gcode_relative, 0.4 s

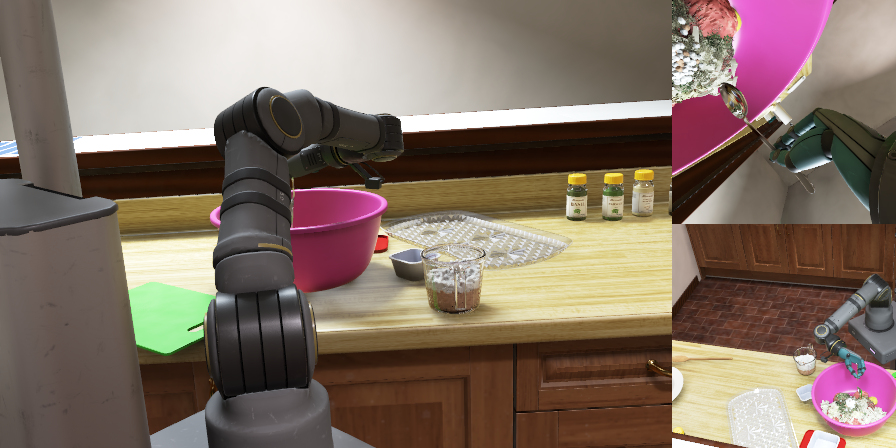R 466 413 216, 40 91 -12, -91 37 -19, 0, tips 14 33 104, 17 43 106, 6 41 105. Camera -325 -519 414, 67 70 -25, 71 -70 -6

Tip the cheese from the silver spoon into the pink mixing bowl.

G91 G1 X-5.7 Y-34.7 Z33.9 A-6.4 B-2.3 C1.6 S0.0
